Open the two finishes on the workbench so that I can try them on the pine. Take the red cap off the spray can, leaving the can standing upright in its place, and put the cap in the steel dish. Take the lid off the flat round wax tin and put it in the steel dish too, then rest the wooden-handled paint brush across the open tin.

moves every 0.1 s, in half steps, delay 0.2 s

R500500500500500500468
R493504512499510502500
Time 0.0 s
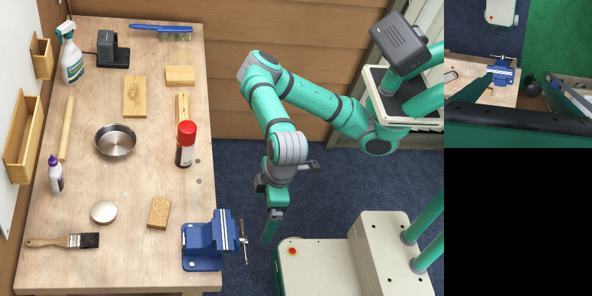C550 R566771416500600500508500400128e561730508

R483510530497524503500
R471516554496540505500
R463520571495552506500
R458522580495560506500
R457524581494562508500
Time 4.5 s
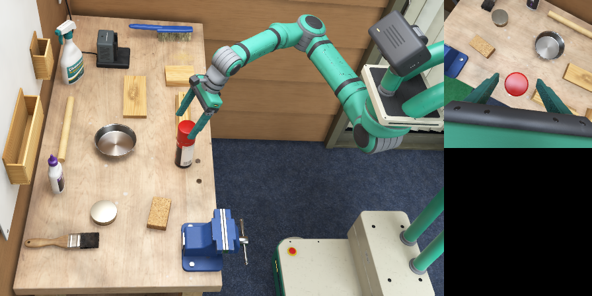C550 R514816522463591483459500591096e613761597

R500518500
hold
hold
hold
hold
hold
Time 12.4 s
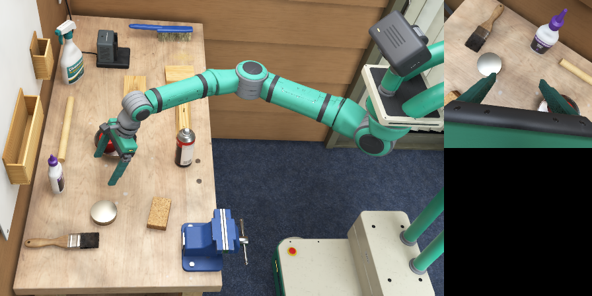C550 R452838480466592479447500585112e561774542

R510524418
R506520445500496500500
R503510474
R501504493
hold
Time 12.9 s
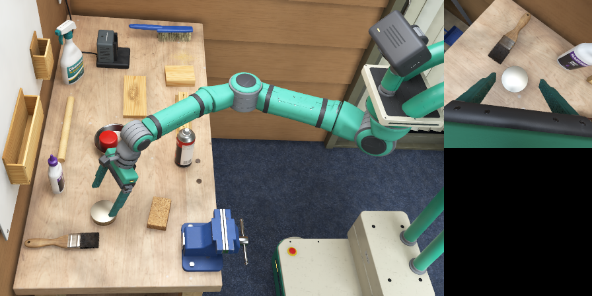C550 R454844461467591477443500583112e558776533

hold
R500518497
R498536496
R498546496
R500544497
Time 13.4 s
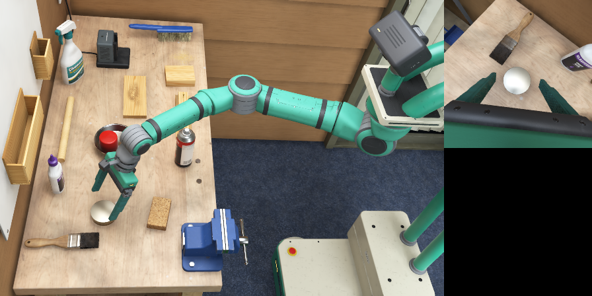C550 R454847461467591477443500582112e558779532

R500538500
R499526502
R499512502
R500504500
hold
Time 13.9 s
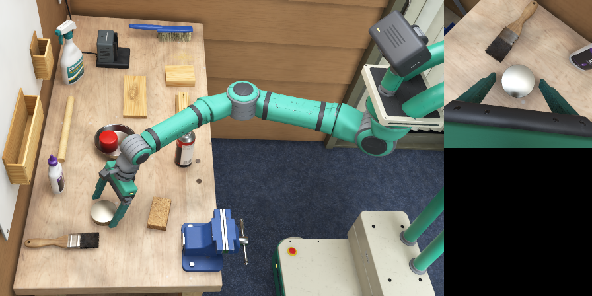C550 R454856460466591477443500582112e558783531

hold
R500500500500500500460
R500500500500500500460
R500500500500500500460
R500498500500500500490
R500496500500500500490
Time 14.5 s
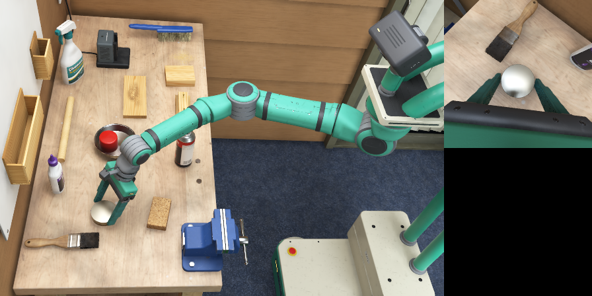C550 R454856460466591477443500582087e558783531

R500476500500500500490
R504452501
R517430504
R536424503
R565440506
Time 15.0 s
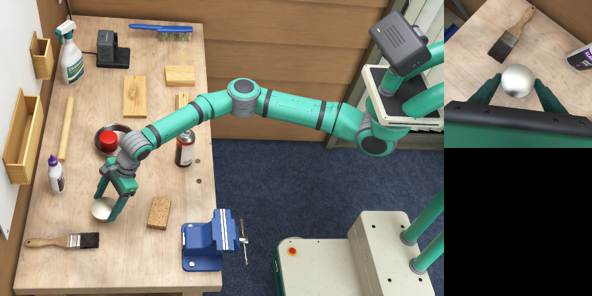C550 R456847461466591477444500583087e558778534

R588466510498502499500
R601484513
R604492512500502497500
R604496512e537498566
R605500511500502497500
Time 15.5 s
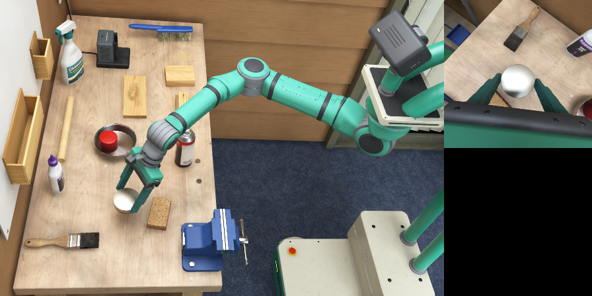C550 R478838463465591478445499584087e566772553

R605504511
R605506511
R604510512500502497500
R602514511
R599518511
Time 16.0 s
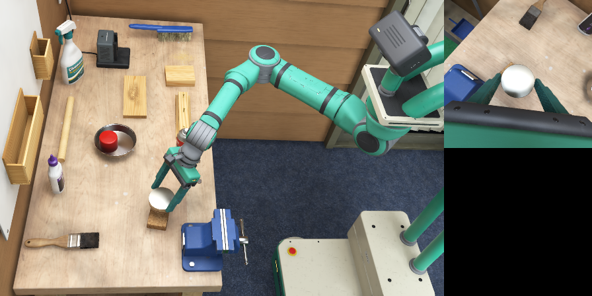C550 R508839467465591478447500585087e576771568

R592520511500502500500
R573518508
R550514505
R524508502
hold
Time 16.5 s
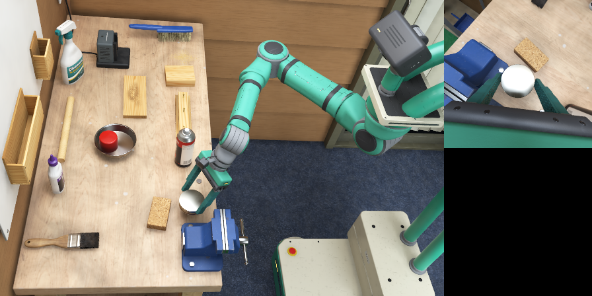C550 R527843469465591479448500585087e583774576

hold
hold
R501520498
R501542496
R500550497
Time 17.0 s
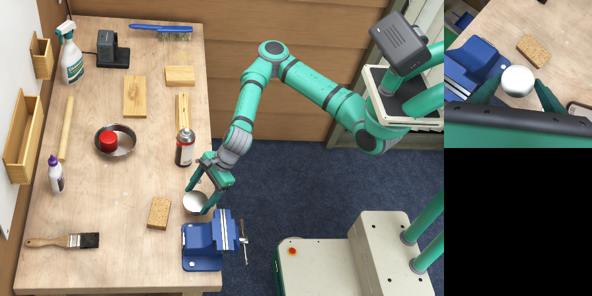C550 R528846469465591479448500585087e583775576

R500544497
R501532496
R500518490
R501506486
R502500481
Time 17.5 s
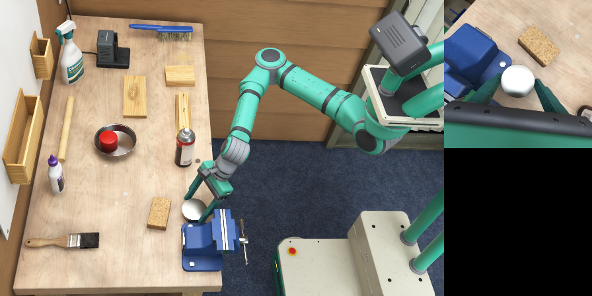C550 R528855468465591480448499586087e583782575

R504498480
R504496480
R504492483
R505492484
R506496492
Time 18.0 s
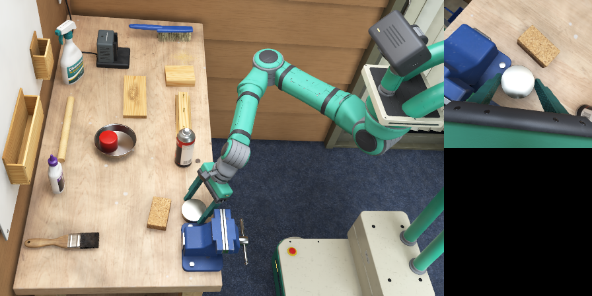C550 R527854468464591481449497586086e581781573

R507496501
R505484504
R499464504
R488444508
R477436512
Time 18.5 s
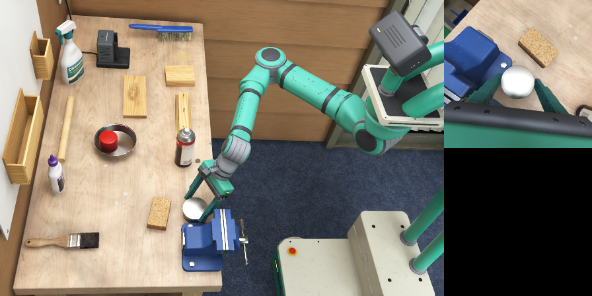C550 R528850468465591479448500585086e583779575

R466452516
R465474518
R476490511
hold
hold
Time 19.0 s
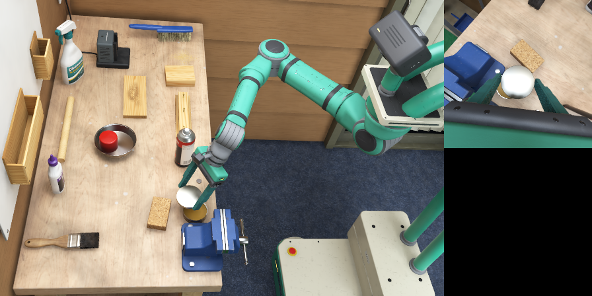C550 R520840472465591479448500585086e583772576

hold
R486494517500500497500
R470486537502502494500
R452480559505504491500
R442480568505504491500
R434482578505504491500
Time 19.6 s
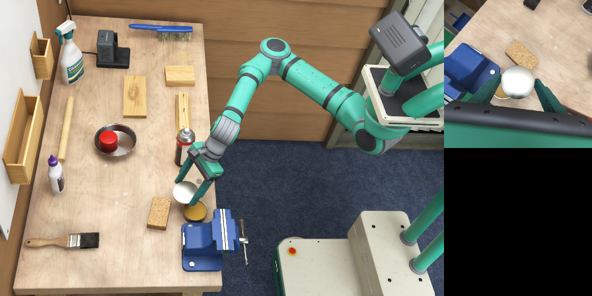C550 R516838477468592480448500586086e584770577

R434484581506504489500
R434488581506504489500
R433492579508504491500
R433494579508506491500
R433494579508506491500
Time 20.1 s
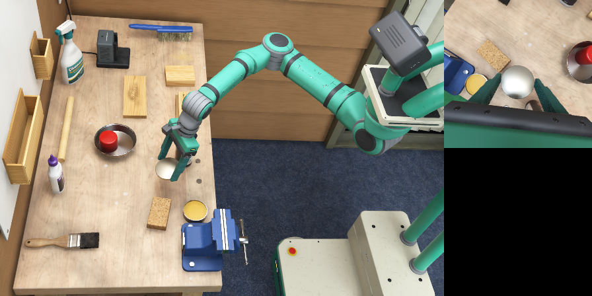C550 R497834500477596486452502588086e584766576

R431496581506504492500
R433500579508504491500
R434504581508506491500
R433506579508506491500
R434512578508504491500
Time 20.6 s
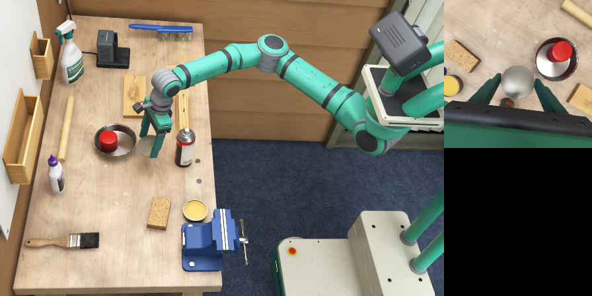C550 R481833519486599491455502589086e576764568

R439514572506504492500
R450514558507504495500
R464510541507502498500
R482506519
R494502508
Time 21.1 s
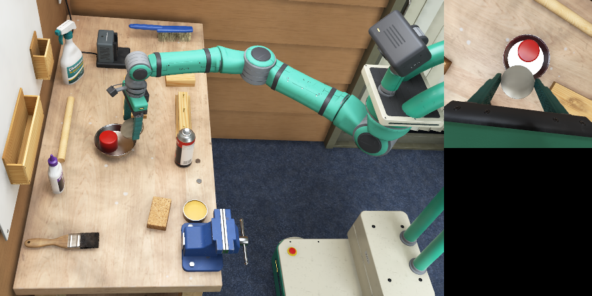C550 R466836537493600495458502591086e566766552

hold
hold
R502520501
R502540501
R502550501498502499500
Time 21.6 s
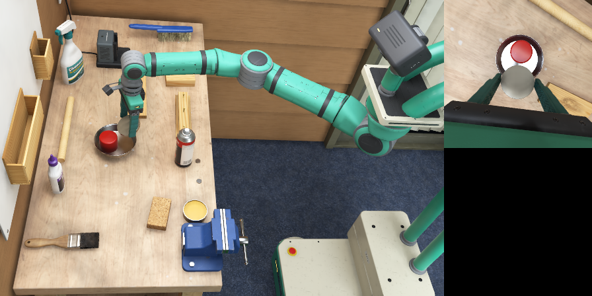C550 R464838539493600497458500591086e565767552

R500544500
R500536500500500500500
R498524499
R500514500
R500504500500500500512
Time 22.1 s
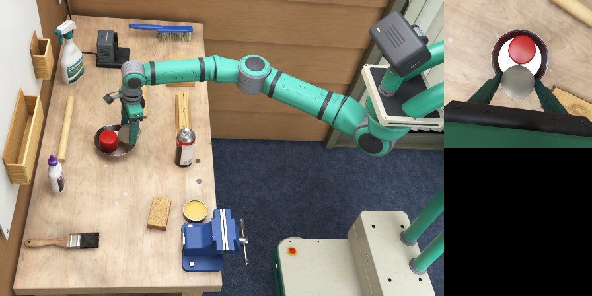C550 R464849539494600497459500591086e565772551

hold
hold
hold
hold
hold
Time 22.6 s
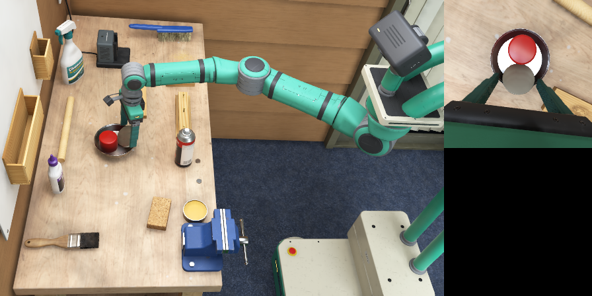C550 R464849539494600497459500591098e565773551

R501474498
R506448492500500500503
R524436473497498503500
R543444450496498505500
R562460434495498509500
R570482420494496511500
R574494419492494509500
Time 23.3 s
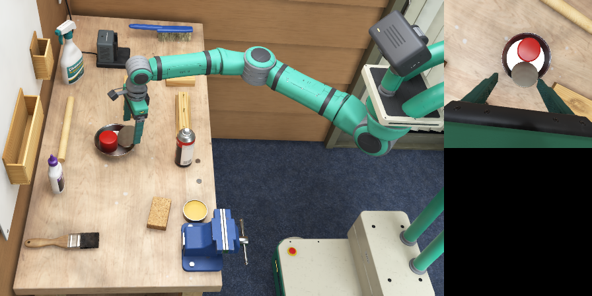C550 R471836532490599496458500591101e572765563

R572500415492494506500e536508545
R574502416492496506500e532512537
R575506414492496509500
R574508416492496509500
R574508416492496509500
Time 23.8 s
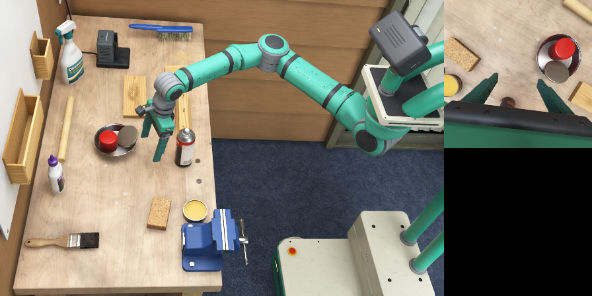C550 R492835508480597490454500589101e582765575

R573510417492496509500
R574512416494494508500
R573514417494494508500
R573516417492496509500
R570520420492496509500
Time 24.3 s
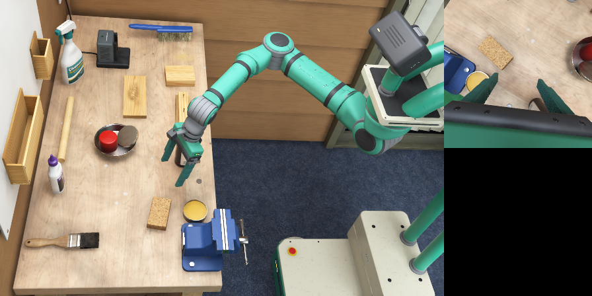C550 R510838488473595485451500587101e585767578

R566524425495496509500
R551520441496496507500
R536514459
R519508480497498500500
R506504492
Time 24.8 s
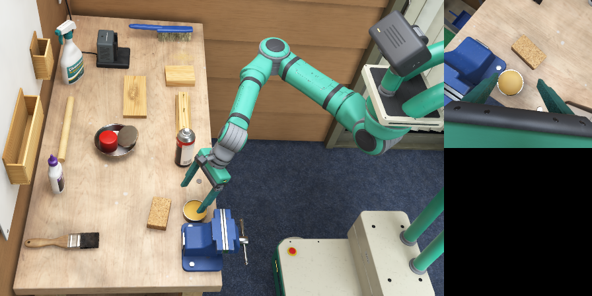C550 R527843469465591480448499585101e582772575

hold
hold
R503516503
R506534502
R506544502
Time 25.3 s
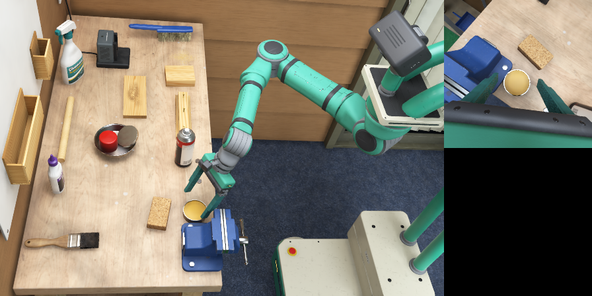C550 R528844468465591478448500585101e582773575

R503544503
R502536501
R500526500
R500512500
hold
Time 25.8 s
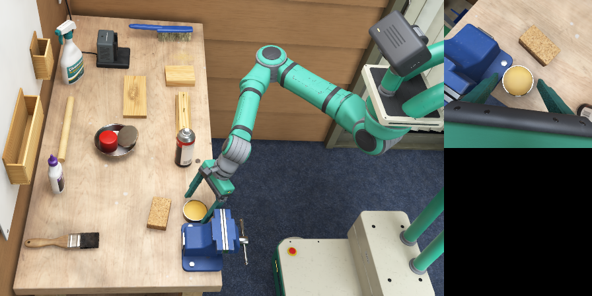C550 R529854468465591478448500585101e583780575

R500500500
hold
R500500500500500500460
R500500500500500500460
R500500500500500500460
R501500498500500500490
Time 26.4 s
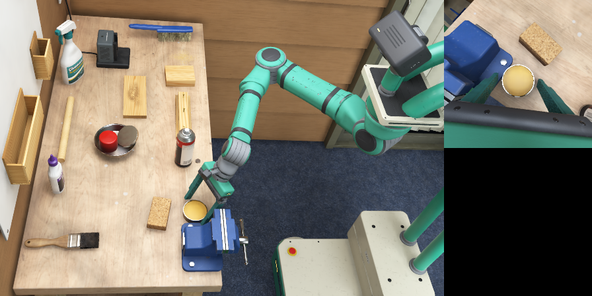C550 R529855468465591478448500585086e583781576

R501496498500500500490
R501476498500500500490
R496452499
R482430506
R463424516
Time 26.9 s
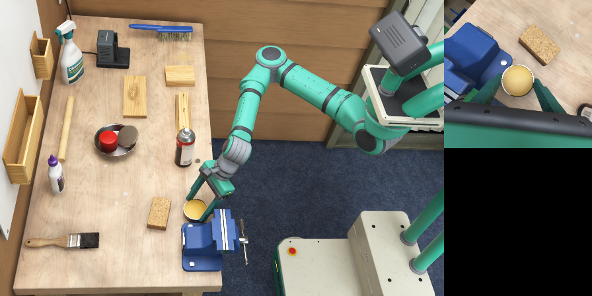C550 R529851468465591479448500585081e583777575

R435442522500498500500
R411468523
R400484519
R397490512
R396496501500498503500
